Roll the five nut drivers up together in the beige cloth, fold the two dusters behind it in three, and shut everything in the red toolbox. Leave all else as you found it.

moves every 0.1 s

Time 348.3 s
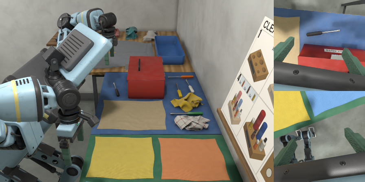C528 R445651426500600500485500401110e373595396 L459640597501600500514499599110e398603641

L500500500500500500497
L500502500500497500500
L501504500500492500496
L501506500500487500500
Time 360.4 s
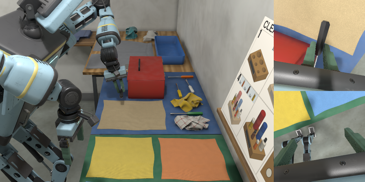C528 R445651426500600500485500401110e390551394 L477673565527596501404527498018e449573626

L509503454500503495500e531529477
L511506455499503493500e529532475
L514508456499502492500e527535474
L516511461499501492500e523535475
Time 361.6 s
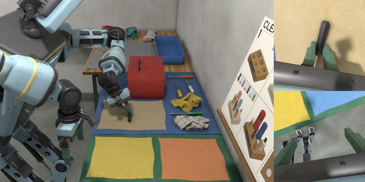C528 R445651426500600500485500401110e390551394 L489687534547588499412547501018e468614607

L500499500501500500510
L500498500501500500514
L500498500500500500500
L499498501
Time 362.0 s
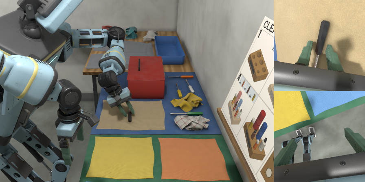C528 R445651426500600500485500401110e390551394 L489686534547588500412547501031e468613607

L497492500
L494485501e500487502
L493478504500500503500e498481507
L495474509500500506503
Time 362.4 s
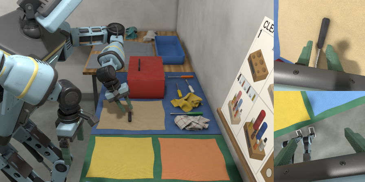C528 R445651426500600500485500401110e390551394 L486680535546589500411546501032e468608608

L500473515500500509500
L503474519500500512500
L505476519500500512500
L505479517500500511500
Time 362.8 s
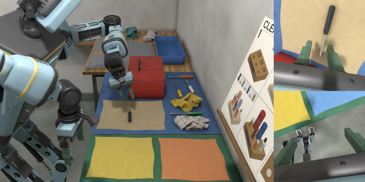C528 R445651426500600500485500401110e390551394 L487668543530596500404530501035e463600617

L503482514500500509500e492494512
L503485511500500507500
L502492507500500504500
hold
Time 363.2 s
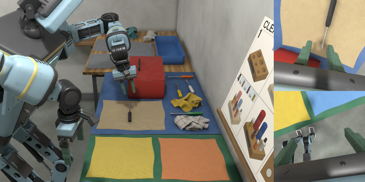C528 R445651426500600500485500401110e390551394 L488663547521598499402521501035e460597622

hold
hold
hold
L499491505501500501500
L499481510501500503500
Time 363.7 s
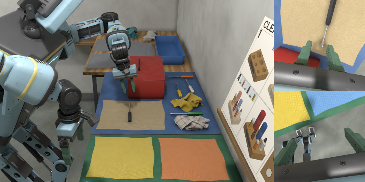C528 R445651426500600500485500401110e390551394 L488660548520598500402520501035e460596622

L499473513500500503500
L499469514500500503500
L498465515500500504500e489490512
L498464516500500504500
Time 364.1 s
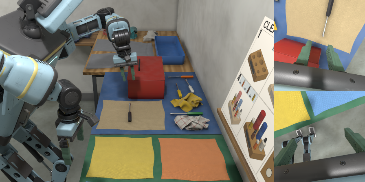C528 R445651426500600500485500401110e390551394 L487648553516599500401516501035e455591627

L499466517500500504500
L499466516500500504500
L499470513500500503500
L499475511501500503500e495495504
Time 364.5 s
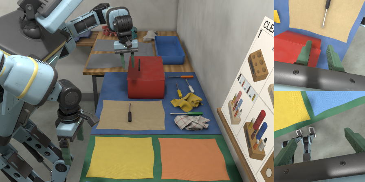C528 R445651426500600500485500401110e390551394 L487633561510600499400510501035e451586631

L499486507e498499502
hold
L501500500
hold
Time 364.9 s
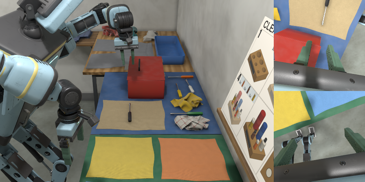C528 R445651426500600500485500401110e390551394 L487631562508600500400508501035e450586632

L500500500
L500500501
L500499502500499500500
L501499504
L501498507500498499500
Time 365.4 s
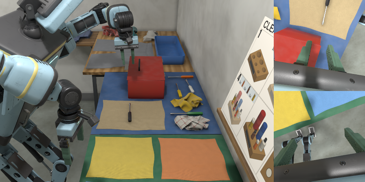C528 R445651426500600500485500401110e390551394 L487630562508600500400508500035e450586632

L502498509500497499500e493494505
L502497511501497500500
L502497513501497500500
L501497516500496499500e489496509
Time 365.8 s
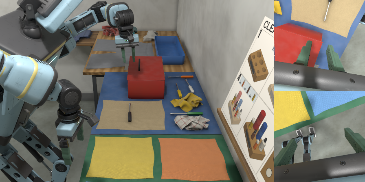C528 R445651426500600500485500401110e390551394 L487629567509600502400509496035e447584635

L502496518500496499500e487494510
L501495519500495499500e486494510
L501496521500494500500e486496510
L500495523500494500500e484496511
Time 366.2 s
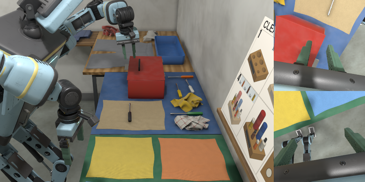C528 R445651426500600500485500401110e390551394 L488627576510599502401510488035e441582639

L500495524499494499500e483498512
L499495525499493499500e481498513
L498496526498493500500e480499513
L497497526497493500500e479502514
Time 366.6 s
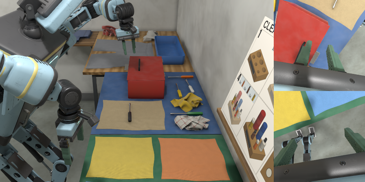C528 R445651426500600500485500401110e390551394 L488625586511599501403511479035e433581645

L496498526497492500500e479504514
L495499526496492500500e478504513
L494501524495493501500e478507513
L494502523494493501500e479511513
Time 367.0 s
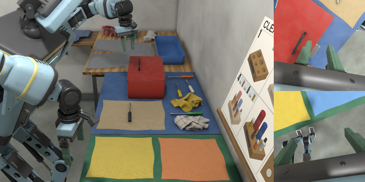C528 R445651426500600500485500401110e390551394 L486625597511599496406509467035e423584651

L493504521493493501500e479515513
L493506518492494501500e480517512
L492507515491495501500e481520511
L493508511490496501500e484521509
